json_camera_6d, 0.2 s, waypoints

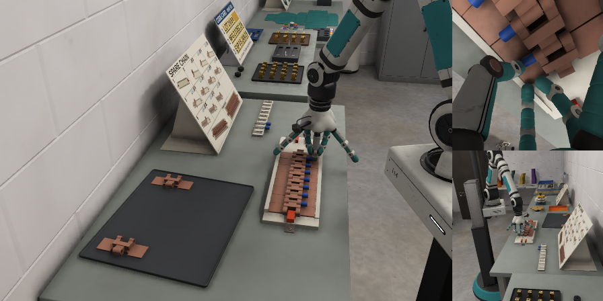R 265 8 1324, 1 87 50, 21 -49 85, 20, tips 0 -18 147, 112 -37 130, 11 15 146, -11 15 147, -113 -37 129. Base. Camera 703, -2 -87 -50
{"arm": {"position": [0.265, 0.008, 1.324], "rotation": [-0.978, -0.093, 0.188, 0.209, -0.491, 0.845], "gripper": 0.020, "thumb": [0.000, -0.018, 0.147], "index": [0.112, -0.037, 0.130], "middle": [0.011, 0.015, 0.146], "ring": [-0.011, 0.015, 0.147], "little": [-0.113, -0.037, 0.129]}, "base": [0.000, 0.000, 0.000]}

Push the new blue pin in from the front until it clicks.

{"arm": {"position": [0.270, 0.004, 1.321], "rotation": [-0.977, -0.097, 0.192, 0.215, -0.491, 0.844], "gripper": 0.020, "thumb": [0.000, -0.019, 0.147], "index": [0.112, -0.037, 0.129], "middle": [0.011, 0.015, 0.146], "ring": [-0.011, 0.015, 0.146], "little": [-0.113, -0.037, 0.130]}, "base": [0.000, 0.000, 0.000]}
